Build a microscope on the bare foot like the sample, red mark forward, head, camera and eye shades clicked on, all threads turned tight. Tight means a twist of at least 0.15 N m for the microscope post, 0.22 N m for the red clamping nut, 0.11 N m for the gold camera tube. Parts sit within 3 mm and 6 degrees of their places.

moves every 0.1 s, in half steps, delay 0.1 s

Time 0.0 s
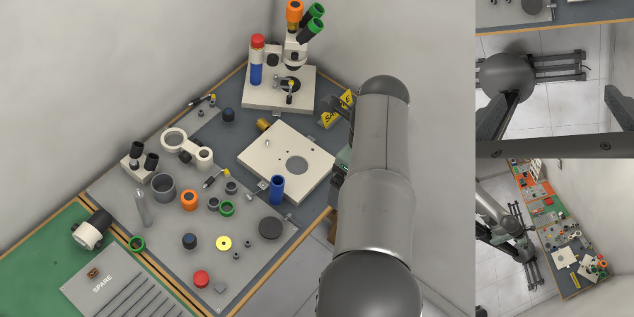C556 R552700372500600500567500574110e529617288

hold
B500497500
B500488500
B500475500
B500463500
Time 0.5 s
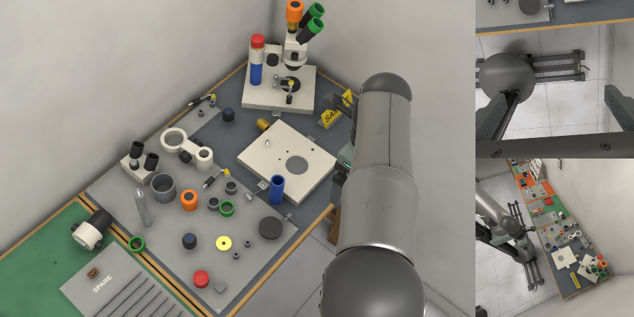C556 R554700374500600500567500574110e531617290

B500453501
B501446501
B501440501
B500437500
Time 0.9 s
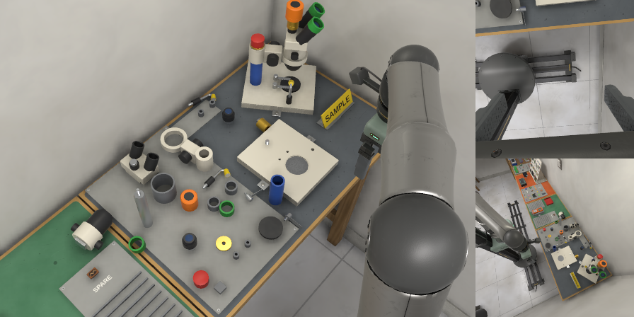C556 R568700391500600500567500574110e543617304

B500436500
B500438501
B500443501
B500449501
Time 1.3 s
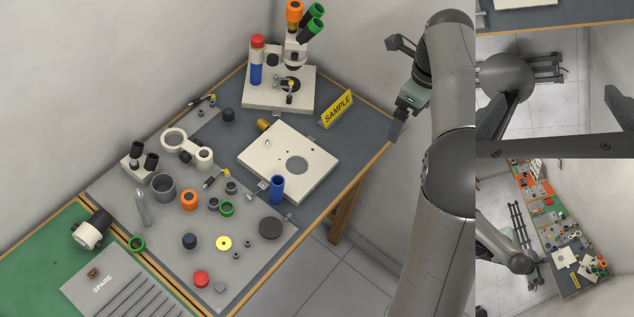C556 R587700411500600500567500574110e562617325

B500457500
B500468500
B500480500
B500492500
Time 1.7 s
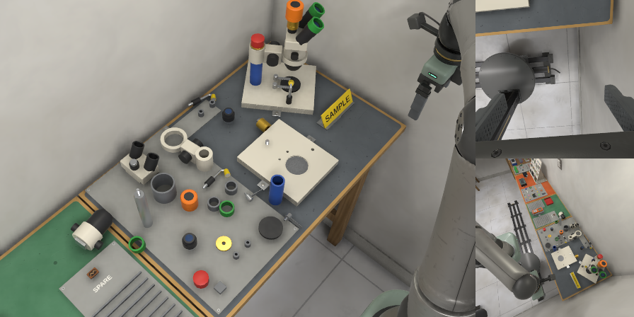C556 R598700424500600500567500574110e575617339

hold
hold
R484506492500504500500 B500499500
R463516484500510500500
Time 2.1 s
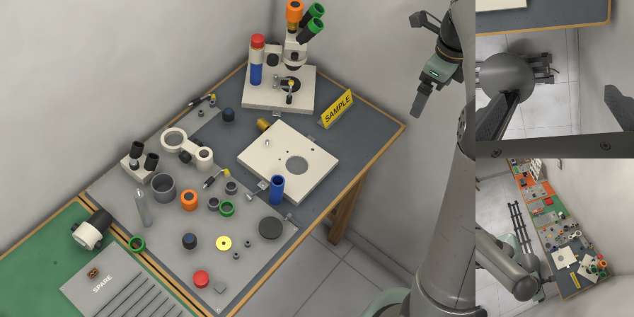C556 R598700424500600500568500574110e577617340

R438534473500518500500
R418552463500524500500
R407560458500526500500
R403564453500528500500
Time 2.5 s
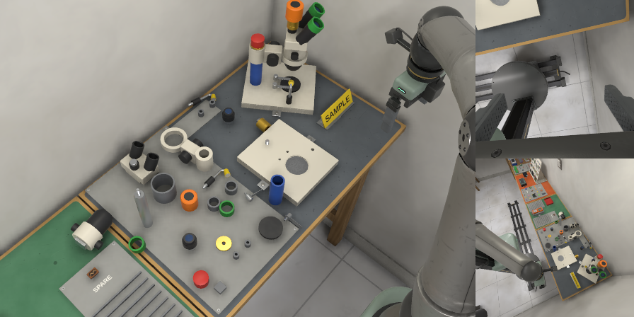C556 R584709418500600500578500563110e575615336

R401566452500528500500
R398566453500528500500
R398568453500528500500
R400566454499530502500
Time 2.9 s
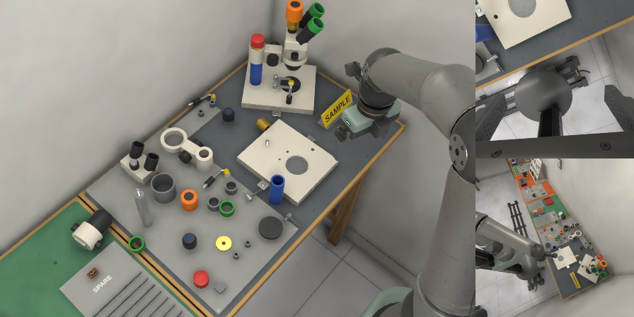C556 R562724408501600500589499545110e572615333

R400566454499530502500
R400566454500528500500
R400566454500528500500
R402564455501528503500
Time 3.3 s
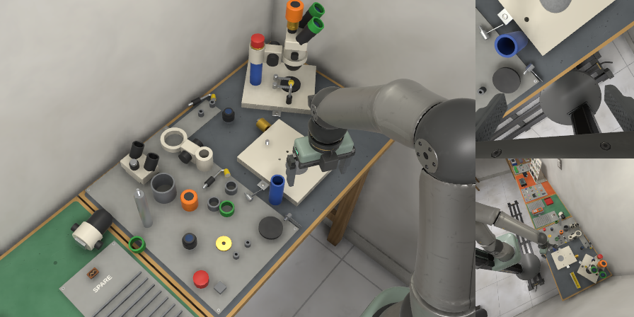C556 R539739398501600500597499525110e563617336

R409560458501526503500
R421556462500524500500
R449548477500516500500
R477538488
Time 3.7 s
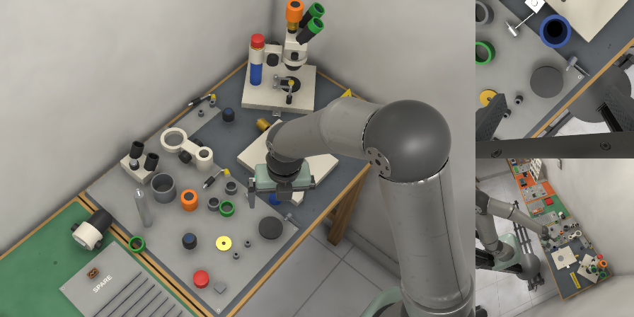C556 R521752389501600500600499506110e549622339

R495522497
hold
hold
R500498500
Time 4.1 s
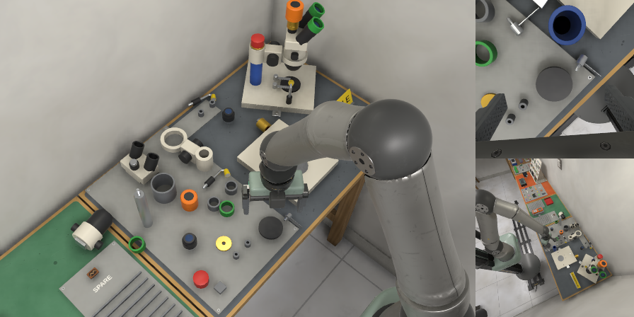C556 R519756389500600500600500505110e545624342

hold
hold
R500522491500502500462
R499544484
R497562487
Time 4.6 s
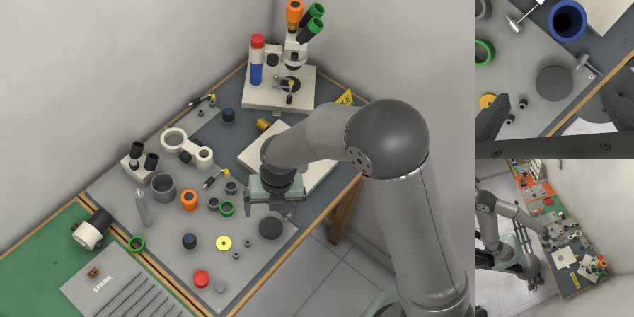C556 R519759387500600500600500504086e544625342

R499566493
R500556496
R501536498
R500516500
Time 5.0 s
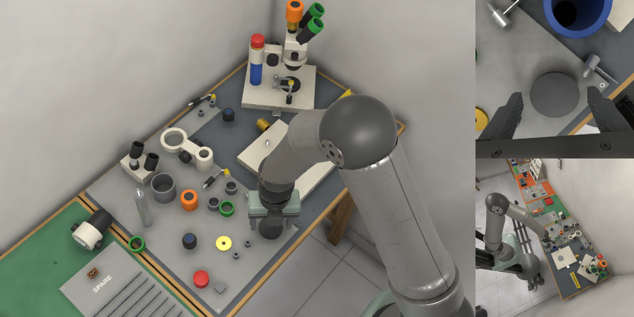C556 R519772386500600500600500504072e538631350

hold
R500500500
hold
R500500500500500500460
R500500500500500500460
R500500500500500500460
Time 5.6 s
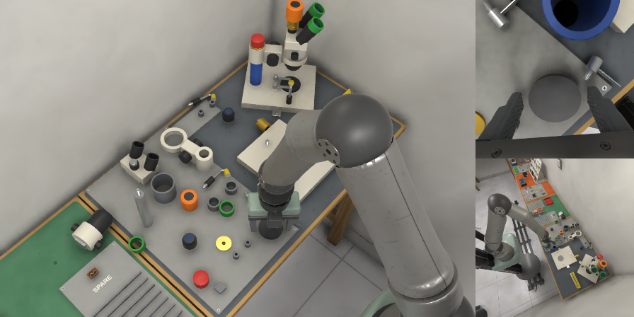C556 R519773386500600500600500504072e537632351

R500500500500500500490
R500496500500500500490
R500478500500500500490
R501456503
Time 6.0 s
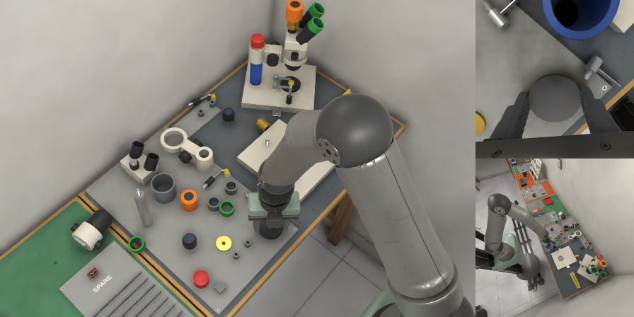C556 R519773386500600500600500504056e537632351

R504436511
R509420522
R513404536
R519396547
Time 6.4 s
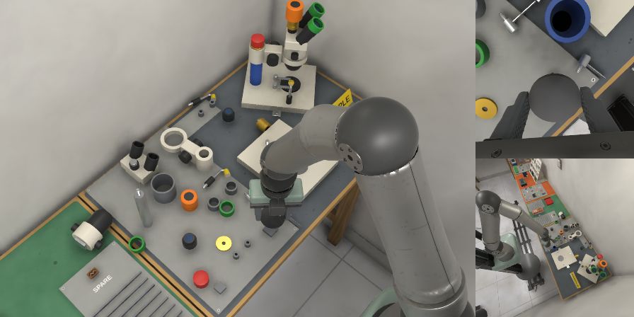C556 R520759388500600500600500504056e544625344

R528414573
R539442596
R543480609
R545514610
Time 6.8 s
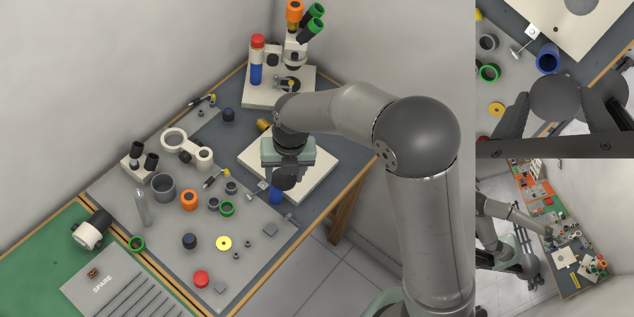C556 R526741404500600500600500504056e552621342

R539556596
R531586576
R521598556
R512594538
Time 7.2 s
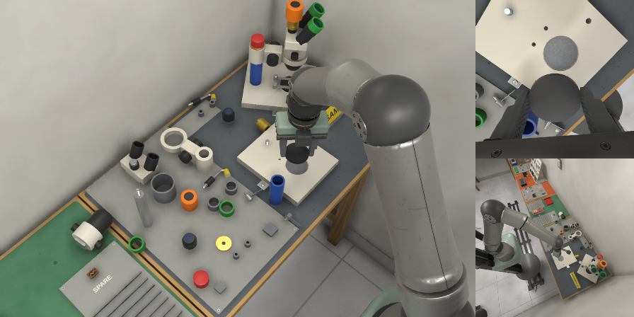C556 R535751424500600500600500504056e549631359

R508574520
R501552507
R500526500
hold
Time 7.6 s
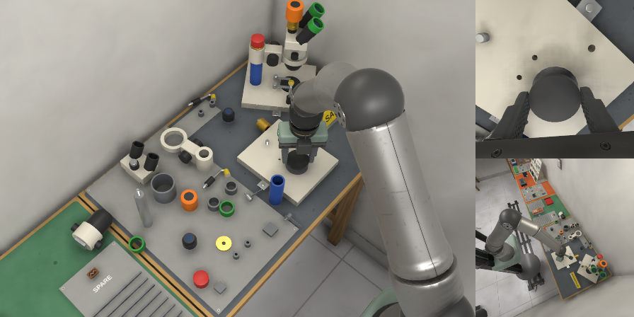C556 R537767430500600500600500504056e546641371

hold
hold
R500500500
R500504500497500501500
R501508503496500500500
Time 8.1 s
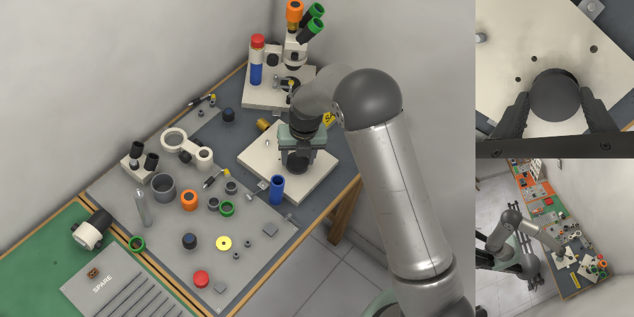C556 R537768430500600500600500504056e546641371

R501510503
R500510500
R500508500
R500508500
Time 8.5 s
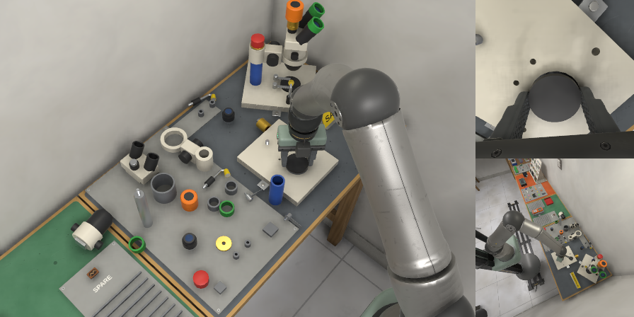C556 R537770430500600498600500504056e546643373

R500510500
R500510500
R500506500498500499500
R500500500500500500500
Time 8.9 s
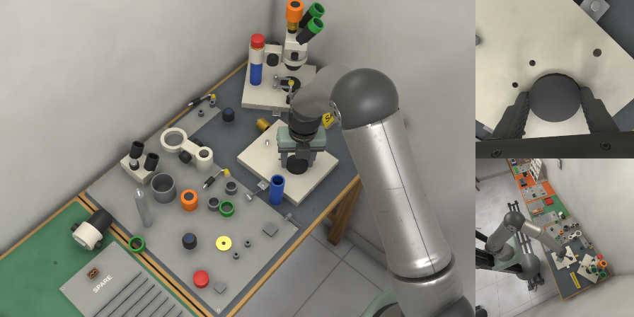C556 R537772430500600498600500504056e545644374

R500500500500500500500
hold
hold
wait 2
R500500500500500500516
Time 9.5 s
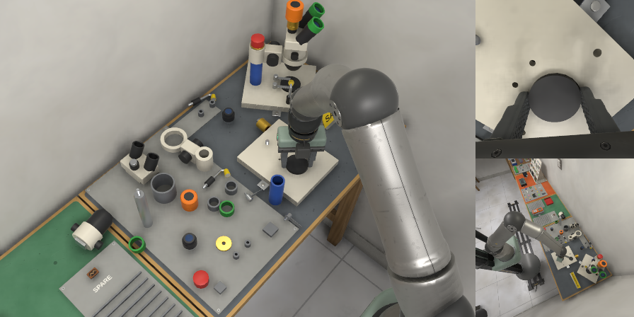C556 R537772430500600498600500504056e545644374

hold
hold
hold
hold
R495488497498496499500
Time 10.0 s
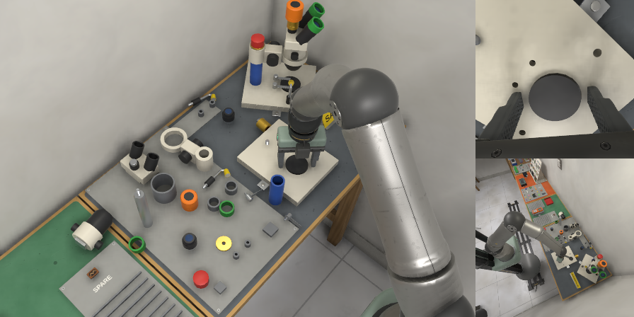C556 R537772430500600498600500504072e545644374

R484470492495492497500
R457464478488480496500
R428468461479466494500
R406472450473456491500
